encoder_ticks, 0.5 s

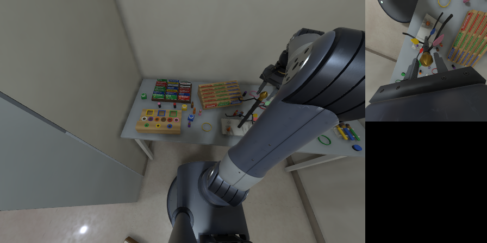R joints 33 21 78 0 81 -163, 421 -236 329, 0 -1 -100, 77 64 0, 41. Torso joints 510. Base. Camera 10 152 742, 54 -1 -84, -1 -100 0
2425,2289,2936,2045,2965,195,41,510,0,0,2048

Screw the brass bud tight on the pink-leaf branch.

2424,2289,2935,2045,2965,187,36,510,0,0,2048
